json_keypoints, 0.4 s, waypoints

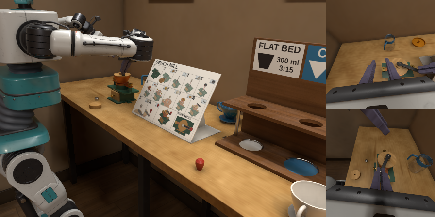R 532 94 192, 9 67 -74, 99 -16 -2, 4. L 552 261 253, 70 4 -71, 6 -100 0, 38. Base. Camera -198 -1109 492, 61 72 -34, 77 -64 3
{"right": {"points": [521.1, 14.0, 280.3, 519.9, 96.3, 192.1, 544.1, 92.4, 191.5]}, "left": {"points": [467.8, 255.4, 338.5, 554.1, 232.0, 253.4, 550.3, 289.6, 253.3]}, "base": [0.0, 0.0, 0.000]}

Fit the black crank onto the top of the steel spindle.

{"right": {"points": [559.7, 6.7, 280.6, 561.5, 88.5, 192.2, 581.2, 85.2, 191.9]}, "left": {"points": [468.2, 255.7, 338.3, 554.5, 232.3, 253.2, 550.7, 289.9, 253.1]}, "base": [0.1, 0.0, 0.000]}
